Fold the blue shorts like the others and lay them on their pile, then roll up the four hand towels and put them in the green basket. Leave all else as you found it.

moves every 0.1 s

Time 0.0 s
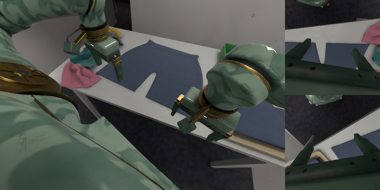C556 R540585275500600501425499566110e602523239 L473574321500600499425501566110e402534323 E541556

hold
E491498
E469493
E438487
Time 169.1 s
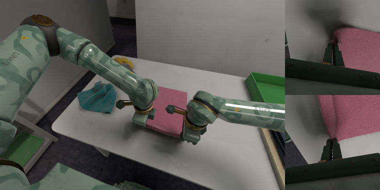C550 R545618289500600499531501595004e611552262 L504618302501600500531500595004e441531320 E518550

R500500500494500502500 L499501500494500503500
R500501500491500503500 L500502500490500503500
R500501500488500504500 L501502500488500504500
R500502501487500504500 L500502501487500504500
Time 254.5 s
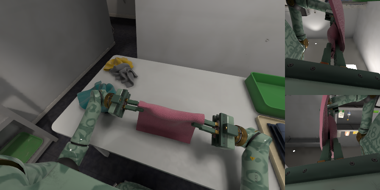C550 R548590292405483525471529409007e573615211 L505591306592484465530471591009e436614256 E518550

R500502501517500494500 L500501501517501495500
R500501501516500494500 L500501501517501495500
R501502501516500495500 L501502501517500495500e509500505
R501503501516500494500 L501503501517500495500
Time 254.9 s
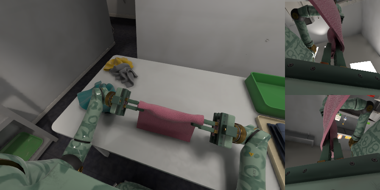C550 R548591292404485522474552419007e572614215 L505592307591486461527447581009e438614259 E518550

R501503502517500494500 L501503502517500496500
R500503502516499494500 L500503502517500496500
R500504502516499494500 L500504502517501495500
R501504503515500494500e496499510 L501504503516501496500
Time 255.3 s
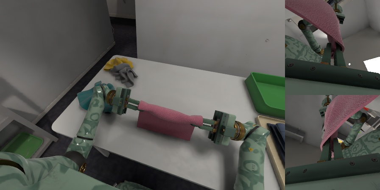C550 R549593294402489518480572434007e572614219 L505593308590490457523427565009e441614261 E518550

R501502502510500496500 L501503502510500498500
hold
hold
hold
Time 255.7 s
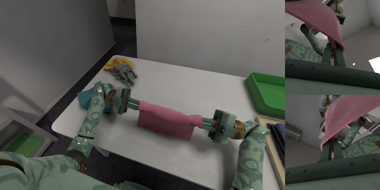C550 R549593294402490517482576438007e571614220 L506594308590491457522424561009e442613262 E518550

R500502501507500498500 L500502501507500498500
R501505503514500495500 L501504503514501496500e509498505
R501505504516500494500 L502505504517501495500
R501505504516500494500 L502505504518500495500
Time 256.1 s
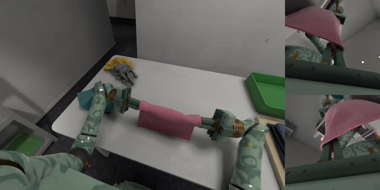C550 R549595295401494516487587453007e571613223 L506596309589494455517413545009e444613264 E518550

R501506504516499493500e506498505 L501505504518500496500
R501506504517499493500e507498505 L501505505517501496500e498498508
R502506504516499493500e507498505 L502506505517501497500e496497509
R502506505516499493500e508497505 L501507505517501497500e497497509
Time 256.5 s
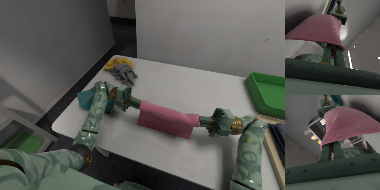C550 R550598298401501514497597475007e573612225 L507599312588501453513403522009e445612267 E518550

R502507505516499492500e509497505 L501507506517502497500e498497509
R502508506515499492500e507497505 L502507506517502497500e501497508
R502507507515498493500e504497507 L502507506518501497500e501497507
R502507506516498492500e504497507 L502507507518501497500e500497507
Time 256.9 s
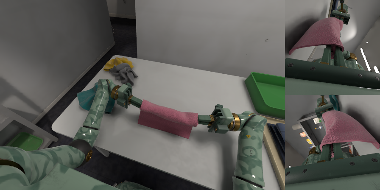C550 R551601301401508512508600498007e576611228 L508602315588509453508400496009e445611271 E518550

R502508506516499492500e503497506 L502508507517501498500
R503508507515499492500e501498506 L502508507517502498500e503497506
R503508508515499492500e501498507 L502508508517502497500e501498506
R503509508516498492500e502498506 L502509508517501497500
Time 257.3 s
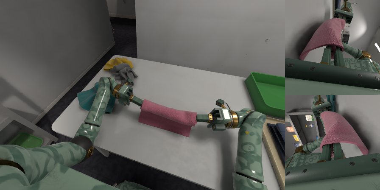C550 R552605304402517513520596521007e577610230 L509606318587517454503404472009e445610273 E518550

R503509507516498492500e500497507 L502508507518502498500
R503508507515498492500e496498508 L503508507518503499500e505497505
R502509507514497491500 L502509507517503499500e501497506
R501509507514497491500 L501509508517503499500
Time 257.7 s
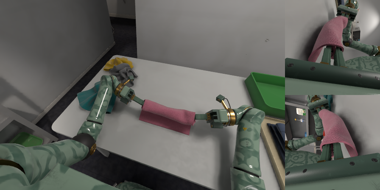C550 R553609307405526514530586542007e576609234 L510610321586526456500414449009e448609275 E518550

R502509508515497491500 L502509508517503499500
R503510509515497491500 L503510509517503499500
R504512511514496491500 L504512511517503499500
R504513513514496491500 L504513513517503499500
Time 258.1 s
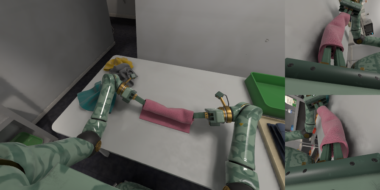C550 R555614312408535516537571560007e573607238 L511615326584535459495429429009e452607277 E518550

R504512513511497492500 L504512513514503500500
R503509511507498494500 L504510511510502501500
R502506506504499496500 L502506506
L500501502502500500500
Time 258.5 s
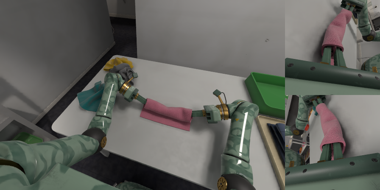C550 R556617316410540517540562568007e570605243 L513619330583540461493438422009e457605279 E518550

hold
L500499500501500500500
hold
L500499499
hold
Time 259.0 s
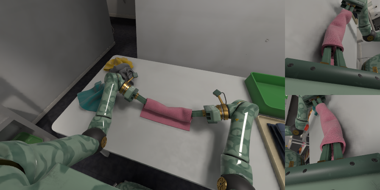C550 R556617316410540517541562567007e570605243 L513618330583540462493438422009e458605280 E518550

hold
R500500499502500499500 L500501500503501500500
R500501499505499498500 L499502500506502499500
R500502499506498497500e492500502 L499502499507502499500
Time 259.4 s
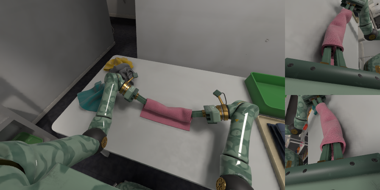C550 R556618315411541518541558570007e569606243 L513619330583541462492442419009e458605279 E518550

R500502499506498497500 L499502499506502499500
R500502499506499498500 L499502499506502499500
R500502499506499498500 L499502499506502499500
hold
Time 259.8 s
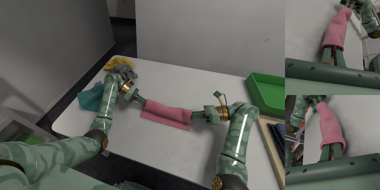C550 R556619315412542520541551575007e566606243 L512620329583543463489449415009e459606278 E518550

R499500500501499499500 L499500499502501500500
hold
L500499500
R501499499500500500508 L500499500500500500510
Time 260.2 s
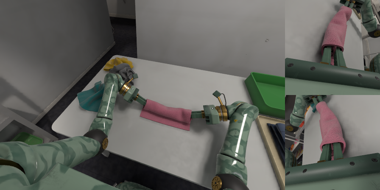C550 R556619315412543519541551576010e566606243 L512620329582543463488449415009e459606278 E518550

L500499500500500500506
hold
hold
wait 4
R503498499 L497498501
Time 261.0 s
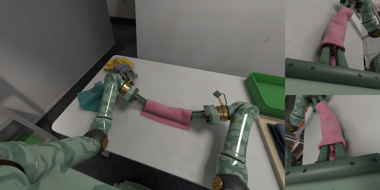C550 R556619315412543519541551576015e566606243 L512620329582543463488449415016e459606278 E518550

R506496498 L493496502
R511494497 L490494504
R514493497 L487493505
R515492497 L486492506
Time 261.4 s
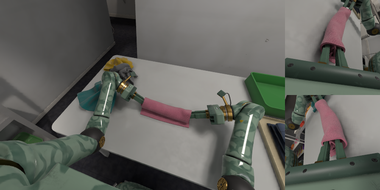C550 R560617314412543519541551576015e571606242 L508618331582543463488449415016e455606280 E518550

R515492496 L485492506e489498506
R515493496 L485492506
R514493496 L487492506
R511494497 L489494505
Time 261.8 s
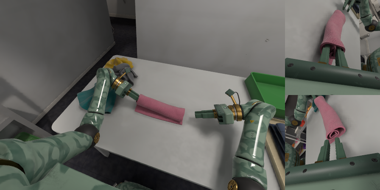C550 R566614313412543519541551576015e578605241 L502615334582543463488449415016e450604283 E518550

R508495498 L492495503
hold
R501499499
hold
hold
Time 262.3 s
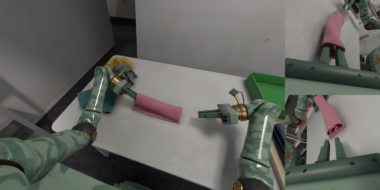C550 R568613312412543519541551576015e580604240 L500614335582543463488449415016e448604284 E518550

R500498500497503499503 L500500500
R499496501494505499507 L499501500
R498494501491508498500 L499503499
R498492501488510498505 L500504499
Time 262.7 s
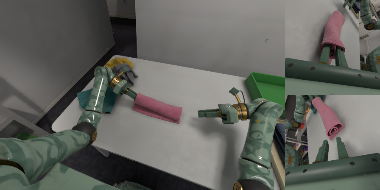C550 R568611313414546522547556568022e580605239 L500615335582543463488449415016e448604284 E518550

R497492501487511498500 L500503499
R497492501487511498504e499501498 L500503500
R496492501487511497500 L500504500
R496493502487511497505 L500503499
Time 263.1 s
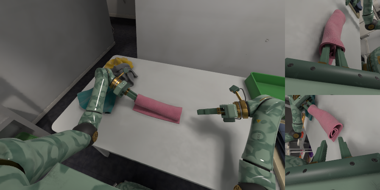C550 R567608313420553526559566547031e580605238 L500616335582543463488449415016e449604284 E518550

R496494502487511498500e509499497 L500503499
R495494501487510498504e510498498 L500503499
R495494501487510498500 L500503500
R494494502487511498505 L500503500
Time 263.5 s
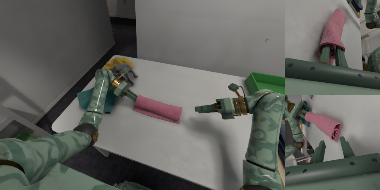C550 R565606314426561527567571523040e584604238 L500618335582543463488449415016e449604284 E518550

R494495502487511498500 L500502499
R494496501487511498504 L500502499
R494497501487511497500 L499502500
R493497502487511497505 L499502500
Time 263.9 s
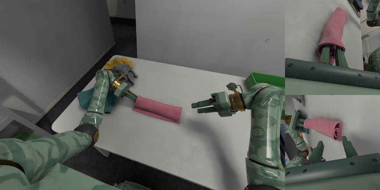C550 R562604315432569526571571497049e587603239 L500619335582543463488449415016e450604283 E518550

R493497502487511498500
R493498501487510498504 L500501499
R493498501487510498500
R492499501487511498504e504493508 L500501500
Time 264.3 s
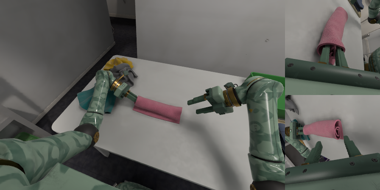C550 R559603316438576522570565472058e591599241 L500620335582543463488449415016e450604283 E518550

R492500502488512498500e501495507
R492500502490513498503
R491500503491514498500 L500499499
R491500503491515498503
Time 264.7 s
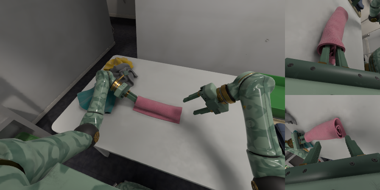C550 R555604317445581520564557449065e591597244 L500620335582543463488449415016e450604283 E518550

R490500503492515498500
R489501503492515498503
R488501504492515499500
R488501504492515499500e493498508
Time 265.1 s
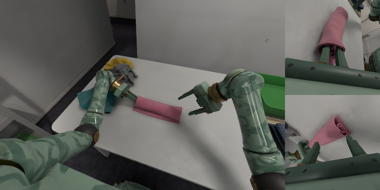C550 R551604319451585522551548429071e591596246 L500620335582543463488449415016e450604283 E518550

R488502504492515498500
R487502504492515498505
R486502504492515498500
R485502504492515498503
